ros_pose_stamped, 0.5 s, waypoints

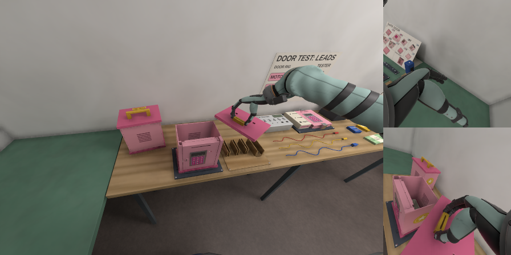R 518 -271 234, -13 25 -96, 88 48 1, 42, tips 10 12 104, 20 66 105, 6 67 105. L 363 440 411, 73 47 -50, 66 -67 33, 81, tips 13 10 103, 18 -89 104, 3 -89 105. Base. Head -10 32. Camera 171 -16 528, 73 -15 -67, -17 -98 3
right_pose: {position: {x: 0.5180, y: -0.2710, z: 0.2336}, orientation: {x: -0.505, y: -0.851, z: -0.077, w: 0.121}}
right_gripper: {position: 0.0419}
right_thumb: {thumb_x: 0.0103, thumb_y: 0.0116, thumb_z: 0.1043}
right_index: {index_x: 0.0203, index_y: 0.0657, index_z: 0.1051}
right_middle: {middle_x: 0.0060, middle_y: 0.0666, middle_z: 0.1053}
left_pose: {position: {x: 0.3631, y: 0.4397, z: 0.4106}, orientation: {x: -0.767, y: -0.403, z: -0.496, w: 0.044}}
left_gripper: {position: 0.0806}
left_thumb: {thumb_x: 0.0127, thumb_y: 0.0103, thumb_z: 0.1033}
left_index: {index_x: 0.0178, index_y: -0.0890, index_z: 0.1043}
left_middle: {middle_x: 0.0034, middle_y: -0.0895, middle_z: 0.1053}
base: {forward: 0.0000, left: 0.0000, turn_left: 0.000}
head: {pan: -0.174, tilt: 0.557}

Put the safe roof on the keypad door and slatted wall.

right_pose: {position: {x: 0.5050, y: -0.1819, z: 0.2691}, orientation: {x: -0.239, y: -0.962, z: -0.030, w: 0.129}}
right_gripper: {position: 0.0271}
right_thumb: {thumb_x: 0.0129, thumb_y: 0.0395, thumb_z: 0.0974}
right_index: {index_x: 0.0188, index_y: 0.0516, index_z: 0.1024}
right_middle: {middle_x: 0.0052, middle_y: 0.0517, middle_z: 0.1012}
left_pose: {position: {x: 0.3630, y: 0.4399, z: 0.4106}, orientation: {x: -0.767, y: -0.404, z: -0.496, w: 0.044}}
base: {forward: -0.0001, left: 0.0002, turn_left: 0.000}
